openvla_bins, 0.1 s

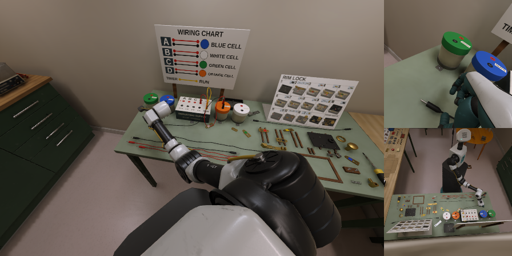R -227 -46 834, -27 64 72, -13 -76 63, 24, tips 17 20 106, 16 74 108, 6 43 74, -10 40 66, -21 39 59. Base. Head -38 50. Camera 657, 0 -64 -77

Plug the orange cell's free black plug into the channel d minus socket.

125 133 133 130 132 132 32 129 136 126 129 120 126 129 128 126 128 128 126 128 128 127 128 128 128 128 128
